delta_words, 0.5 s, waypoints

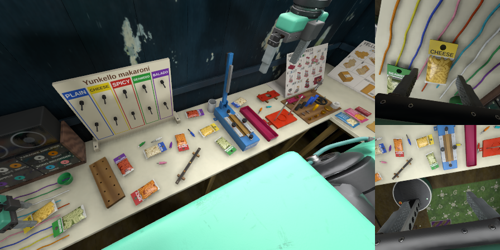R 269 226 416, 0 100 0, 90 0 44, 110. L -602 682 106, 13 99 12, -70 0 72, 74. Base. Camera 746, 1 77 63, 100 -1 0

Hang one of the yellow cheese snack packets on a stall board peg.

R right 0 tipaway 0 L right 1 down 15 away 3 tipaway 0 close 6 B500500500
